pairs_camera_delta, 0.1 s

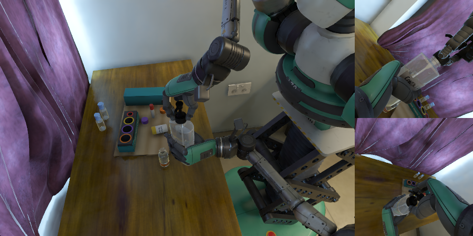R 7 -6 635, 4 69 72, -91 -26 31, 22, tips 10 27 124, 24 62 126, 4 64 125, -10 43 56, -22 41 51. L -21 53 728, -79 -42 45, 61 -58 53, 12, tips 16 -21 123, 21 -55 127, 5 -42 123, -12 -45 121, -28 -57 109. Base. Camera 1508, -6 -70 -72

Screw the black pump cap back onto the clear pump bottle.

R: position x=+0 y=-1 z=+0 rotation rx=+0.2 ry=+0.7 rz=+0.7 grip=-15 thumb thumb_x=+20 thumb_y=+33 thumb_z=-14 index index_x=-3 index_y=-19 index_z=-7 middle middle_x=+1 middle_y=-18 middle_z=-9 ring ring_x=+0 ring_y=+0 ring_z=+0 little little_x=+0 little_y=+0 little_z=+0 | L: position x=-1 y=+2 z=+0 rotation rx=+0.4 ry=-0.6 rz=-0.7 grip=-12 thumb thumb_x=+6 thumb_y=-34 thumb_z=-10 index index_x=-1 index_y=+25 index_z=-11 middle middle_x=-1 middle_y=+1 middle_z=+0 ring ring_x=+1 ring_y=+2 ring_z=-1 little little_x=+1 little_y=+1 little_z=+0 | base forward=+0 left=+0 turn_left=+0.0
